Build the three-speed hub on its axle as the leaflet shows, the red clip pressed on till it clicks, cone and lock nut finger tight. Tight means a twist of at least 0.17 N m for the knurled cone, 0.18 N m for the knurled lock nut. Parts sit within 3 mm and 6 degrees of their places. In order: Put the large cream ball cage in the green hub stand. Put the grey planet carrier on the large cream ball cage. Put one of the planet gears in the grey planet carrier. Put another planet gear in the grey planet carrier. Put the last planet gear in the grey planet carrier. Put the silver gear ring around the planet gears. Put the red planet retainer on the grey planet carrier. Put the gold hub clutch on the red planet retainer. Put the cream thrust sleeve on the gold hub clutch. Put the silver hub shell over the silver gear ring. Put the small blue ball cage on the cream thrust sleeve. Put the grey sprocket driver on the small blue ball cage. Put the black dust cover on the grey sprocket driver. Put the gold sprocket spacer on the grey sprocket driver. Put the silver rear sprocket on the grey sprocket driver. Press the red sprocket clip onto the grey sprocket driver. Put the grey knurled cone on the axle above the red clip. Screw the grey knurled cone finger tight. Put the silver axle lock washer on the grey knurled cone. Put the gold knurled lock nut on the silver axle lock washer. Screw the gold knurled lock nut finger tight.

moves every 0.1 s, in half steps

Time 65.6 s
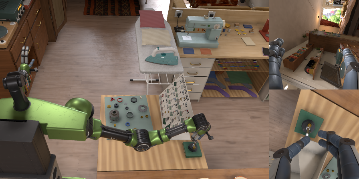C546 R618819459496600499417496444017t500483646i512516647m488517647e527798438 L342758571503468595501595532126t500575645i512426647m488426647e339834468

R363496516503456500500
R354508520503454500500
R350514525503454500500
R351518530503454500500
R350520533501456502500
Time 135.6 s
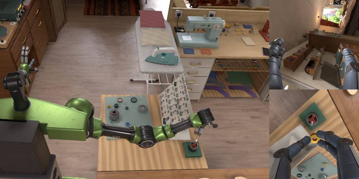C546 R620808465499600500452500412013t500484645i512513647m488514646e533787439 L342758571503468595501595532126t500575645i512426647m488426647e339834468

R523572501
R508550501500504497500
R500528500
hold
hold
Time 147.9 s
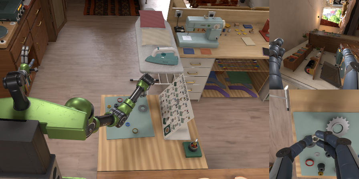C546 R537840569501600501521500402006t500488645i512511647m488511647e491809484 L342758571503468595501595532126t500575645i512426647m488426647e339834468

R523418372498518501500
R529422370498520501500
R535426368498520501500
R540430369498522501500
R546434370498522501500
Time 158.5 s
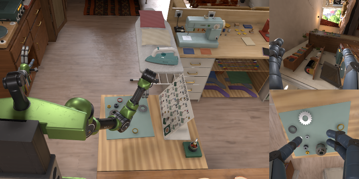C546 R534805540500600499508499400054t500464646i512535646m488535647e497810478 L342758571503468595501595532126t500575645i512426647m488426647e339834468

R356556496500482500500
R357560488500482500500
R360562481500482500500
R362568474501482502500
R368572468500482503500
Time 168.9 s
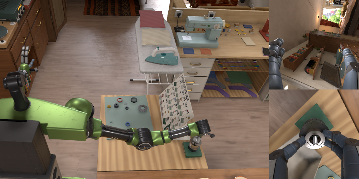C546 R622832465499600500449499414035t500474645i512526646m488526647e530793438 L342758571503468595501595532126t500575645i512426647m488426647e339834468

R496520498
R499528498
R499532498t500515496i500486497m500485496
R499530498
R496524498
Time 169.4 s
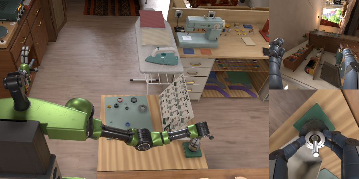C546 R622837465499600500449499414035t500474645i512526647m488526647e529795438 L342758571503468595501595532126t500575645i512426647m488426647e339834468

R496514498
hold
hold
hold
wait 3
R496494498
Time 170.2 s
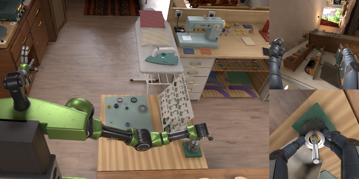C546 R622840465499600500449499414035t500474645i512526647m488526647e529795438 L342758571503468595501595532126t500575645i512426647m488426647e339834468

hold
hold
hold
R498496497t500512497i500490497m500490497
Rt500504499i500497499m500496499
Rt500499500i500501500m500501500
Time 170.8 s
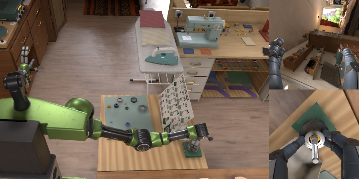C546 R622840465499600500450499414037t500473645i512527647m488526647e529796438 L342758571503468595501595532126t500575645i512426647m488426647e339834468

Rt500498500i500502500m500502500
Rt500497500i500503500m500503500
R497498500t500496500i500504500m500504500
Rt500495500i500504500m500504500
Rt500497500i500503500
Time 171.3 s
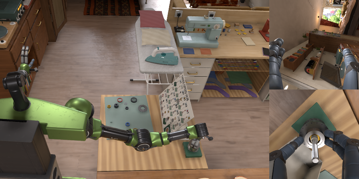C546 R622839465499600500449499414047t500467646i512531647m488531647e529796438 L342758571503468595501595532126t500575645i512426647m488426647e339834468

hold
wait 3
R499482498
R499466498
R499446498
R498432497
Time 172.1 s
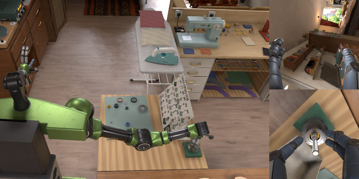C546 R622835465499600500450499414048t500467646i512532647m488532647e529795438 L342758571503468595501595532126t500575645i512426647m488426647e339834468

R498418497
R493410498t500504500i500496500m500496500
R476416490500496500500t500505500i500495500m500495500
R451430484500492500500t500505500i500495500m500495500
R413458477500486500500t500505500i500495500m500495500
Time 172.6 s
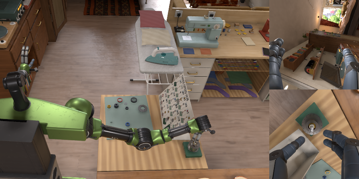C546 R618820464499600500451499413039t500471646i512528647m488527647e530793438 L342758571503468595501595532126t500575645i512426647m488426647e339834468

R382480475500484500500t500505500i500495500m500495500
R360500478500482500500t500504499i500497499m500497499
R349510484500482503500t500512497i500491498m500491498
R345518494500482503500t500504499i500497499m500497499
R344522503500484503500t500509497i500493498m500493498
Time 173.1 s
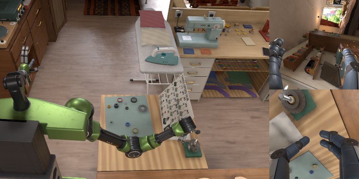C546 R593820461500600500461500408022t500481644i512520645m488520645e517811436 L342758571502468595501595532126t500575645i512426647m488426647e339834468

R345524514500484503500t500495502i500503501m500503501
R345526522500486503500
R349528531501488502500
R351530540501488502500
R354530547501488502500
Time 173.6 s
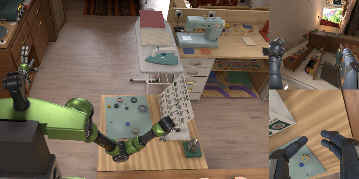C546 R565826466500600500469500405029t500477646i512523646m488522646e499827436 L342758571503468595501595532126t500575645i512426647m488426647e339834468

R357532555500484503500
R361534564500480503500
R367534572501476502500
R372536579501474502500
R377538585501470502500
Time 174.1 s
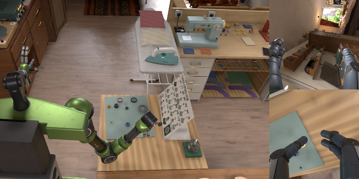C546 R539832479500600500483500401029t500477646i512523646m488523646e480835439 L342758571503468595501595532126t500575645i512426647m488426647e339834468

R384540592501470502500
R390542597500470500500
R398546604500470500500
R405550607502472499500
R414558610503472500500
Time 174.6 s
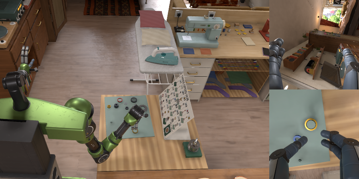C546 R519841498500600499502499400029t500477646i512523646m488523646e467839440 L342758571502468595501595532126t500575645i512426647m488426647e339834468

R426566606503474500500
R447574586501478502500
R465574560501482502500
R480556534
hold
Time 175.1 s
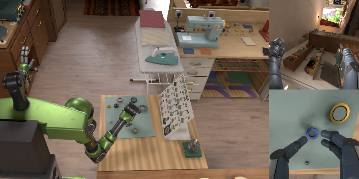C546 R511854512500600499515499401029t500477646i512523646m488523646e462840441 L342758571503468595501595532126t500575645i512426647m488426647e339834468

hold
R498504501502500499500
hold
hold
R499502498
